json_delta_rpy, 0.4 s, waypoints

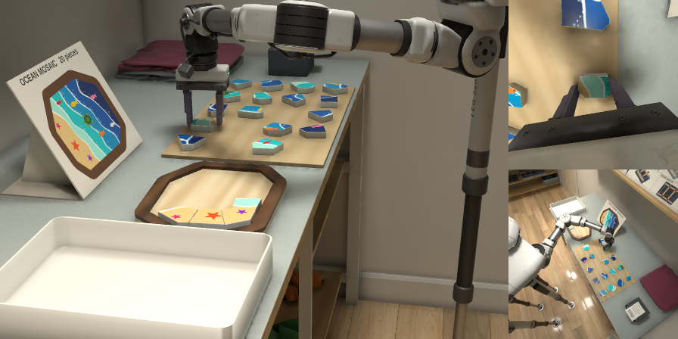R 728 -261 33, 0 0 -100, 95 -31 0, 56. Base. Camera 939 1526 626, -16 -91 -37, -98 18 -2

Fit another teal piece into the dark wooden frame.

{"arm": {"position": {"x": 0.4, "y": 3.2, "z": 28.6}, "rotation": {"roll": 0.0, "pitch": 0.0, "yaw": -0.5}, "grip": 0.46}, "base": {"forward": 0.0, "left": 0.1, "turn_left": 0.0}}
